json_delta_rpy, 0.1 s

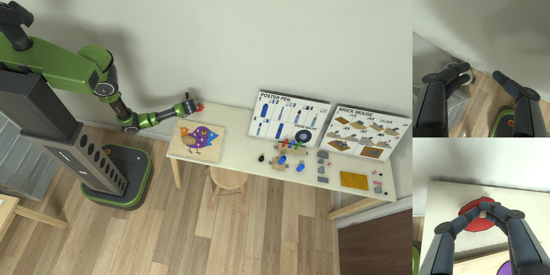R 380 -555 829, 64 -29 -72, 0 -92 38, 2, tips 0 -10 144, 12 5 144, -12 13 147. L 408 409 871, 48 43 -77, 36 -89 -27, 39, tips 0 29 145, 12 -27 146, -12 -27 146. Base. Camera -540 -765 2176, 46 6 -88, 20 -98 4

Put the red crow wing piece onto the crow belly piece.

{"right": {"position": {"x": -5.3, "y": -3.0, "z": 1.5}, "rotation": {"roll": -3.0, "pitch": -0.1, "yaw": 2.8}, "grip": 0.00, "thumb": {"thumb_x": 0.0, "thumb_y": -0.6, "thumb_z": 1.4}}}
